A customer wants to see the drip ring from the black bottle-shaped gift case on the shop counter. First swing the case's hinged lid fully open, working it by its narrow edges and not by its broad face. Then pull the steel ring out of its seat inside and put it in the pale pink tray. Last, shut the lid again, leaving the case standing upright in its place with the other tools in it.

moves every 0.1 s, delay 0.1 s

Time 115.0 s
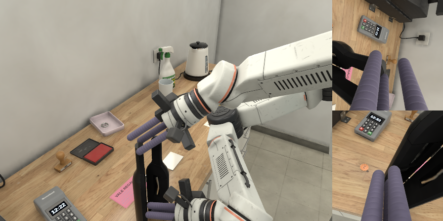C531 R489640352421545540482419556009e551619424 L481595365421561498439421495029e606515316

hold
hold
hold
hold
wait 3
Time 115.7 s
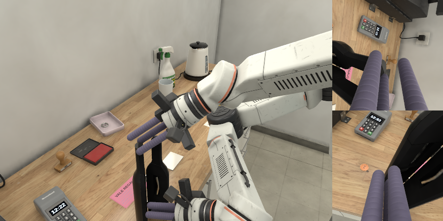C531 R489640353420545540482419556009e551619424 L481595365421561498439421495029e606515316

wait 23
R511496498501497500500
R523492495503492499500
R532490494505489498500e495490512 L499507499500500498500
R535490497506487498500 L497507499
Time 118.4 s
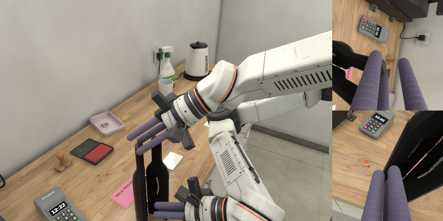C531 R496638351417545534477418552009e550617426 L481595365421561498439421495029e606515316

R530491503506485498500 L496508498501500497500
R523494511506484498500 L495509498501500497500
R517496517507484498500 L495510499501500497500
R514497520507483499500 L495510499500500497500
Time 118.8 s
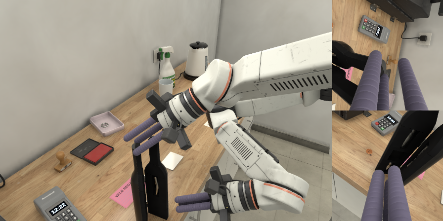C531 R508634354412545518464414537009e549615437 L479595364423563499437423494029e604517314

R513497521507483499500e515524544 L495511498501500497500
R513498521506484500500 L495512498501500497500
R511498517505486500500 L496512497501500497500
R508498512504489500500 L496513497501500497500
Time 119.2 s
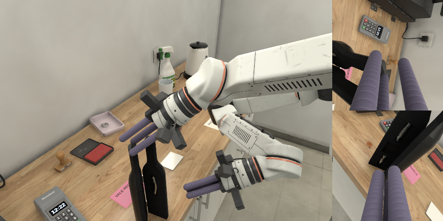C531 R514633363411545499456412518009e554624456 L477595364424565499435424494029e602519313

R504499506503494500500 L498513498500500497500
hold
L500513499
hold
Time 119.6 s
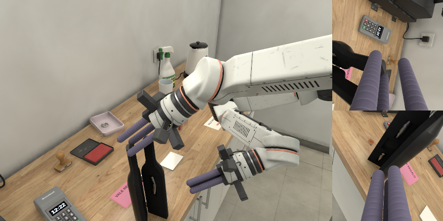C531 R516633366411545494455412511009e557625464 L476595363425566499434425493029e601520312

hold
R500499500
R499499501
hold
hold
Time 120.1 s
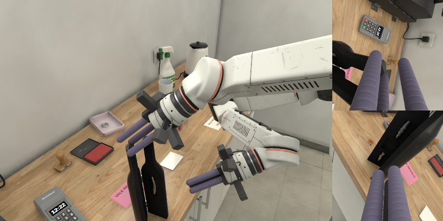C531 R515633366411545494455412512009e557625464 L476595363425566499434425493029e601521312

hold
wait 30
R494503499
R486506499499500500500
R481508498
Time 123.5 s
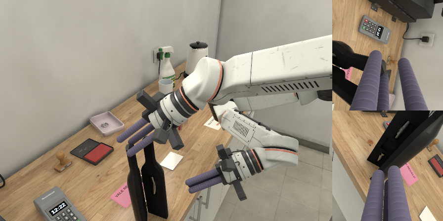C531 R514633366411545494455412512009e558625464 L476595363425566499434425493029e601520312

R478510498499500500500e507513501
R479508499499500500500e507512501
R483507500
R487504501499500500500
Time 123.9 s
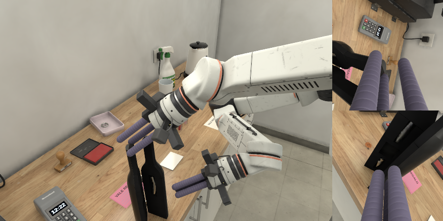C531 R505637366411545494454412513009e560630465 L476595363425566499434425493029e601521312

R491502502
R494499503
R495499502
R495499500500501500500
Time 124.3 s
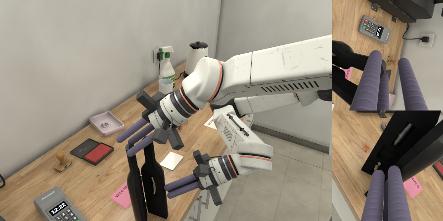C531 R501638366411546493454412514009e561630466 L476595363425566499434425493029e601520312

R495499498499503500500
R494499496498506501500
R494499494498508501500
R494499492497509500500
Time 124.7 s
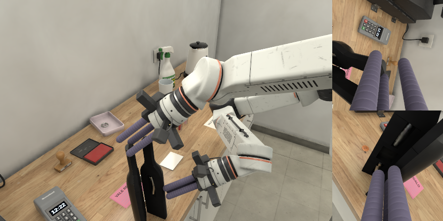C531 R499639365411545497455413518009e559630461 L476595363425566499434425493029e601520312

R494499492496510500500e494501476
R492499492496510501500
R491500491496511501500
R491500492496512501500
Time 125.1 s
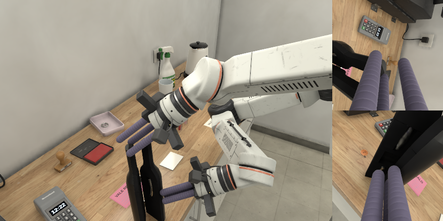C531 R498639362411545506458414528009e557630453 L476595363425566499434425493029e601520312

R491500493496512501500
R490500493496511500500
R489500494496511501500
R490500496497511501500
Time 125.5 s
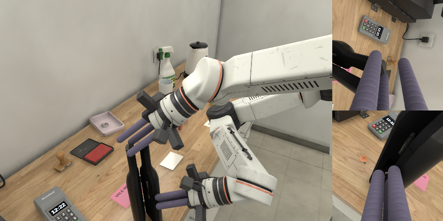C531 R494639358413545519465416540009e554626442 L476595363425566499434425493029e601520312

R491500497497509501500e499498481
R491500498497508501500e500500484
R492500499497508501500e499498485
R493500499498506501500
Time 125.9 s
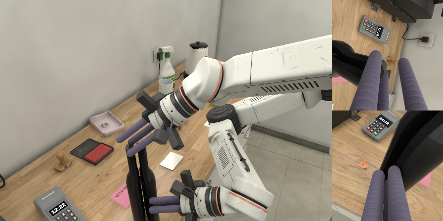C531 R490639355416545530473417550009e552624432 L476595363425566499434425493029e601520312

R494501500498505501500
R495501501498505501500
R496501501499504500500
R496501501499504500500
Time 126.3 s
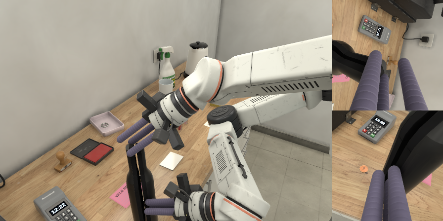C531 R488639354418545535478418554009e552622428 L476595363425566499434425493029e601520312

R496501501499504500500
R496501501499503500500
R496501502499502500500
R496501502
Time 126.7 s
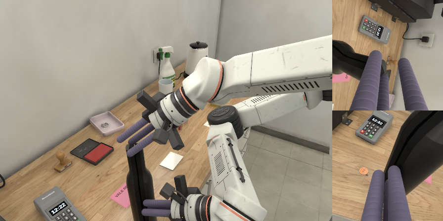C531 R486639354419545538481419555009e552621426 L476595363425566499434425493029e601520312

R496501501
R497501496
R499500492
R501500492
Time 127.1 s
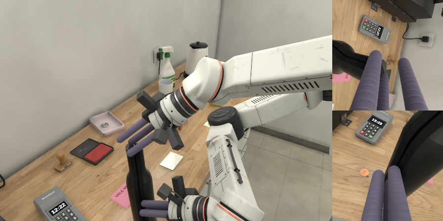C531 R485639353420545539481419556009e552622425 L476595363425566500434425493029e601520312

hold
hold
hold
hold
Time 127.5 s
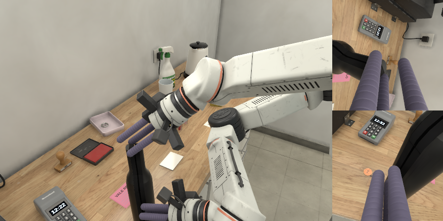C531 R485639351420545538481419556009e552621423 L476595363425566500434425493029e601520312

hold
hold
hold
hold
R500500500
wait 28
L503510501499500499500
L505508503498500500500
L506505504498500500500
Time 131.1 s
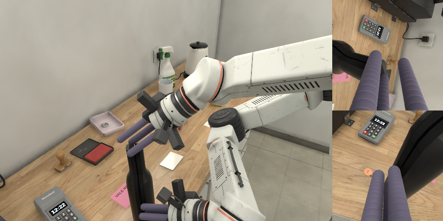C531 R485640351420546538481419556009e552622423 L476595363425566499434425493029e602520312

L506503503498500500500
R501499500 L506500503498500501500
L506498503498500501520
L505497501
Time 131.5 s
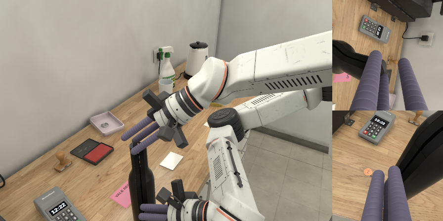C531 R485640351420546538481419556009e552621423 L478595365423564498436423495029e604518315

hold
hold
L502498500
L504492501
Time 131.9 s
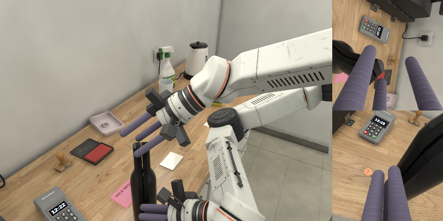C531 R485640351420546538481419556009e552621423 L479595365423564497436423496049e605517316

L508485500500500500503
L511480495e506495488
R503498499 L512479487500500501500e509494483
R508496496 L512482473500500502500e512493478
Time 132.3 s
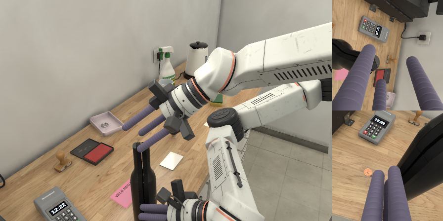C531 R485640351420546538481419556009e552621423 L482588364423564497436423496052e609513312

R514492493 L511487461500499502500e514493473
R519487492500499500500 L511489455500499502500e515494470
R521483492501498500510 L511491453500499502500e516497469
R516478498503496499500 L511491454499499502500e516499468
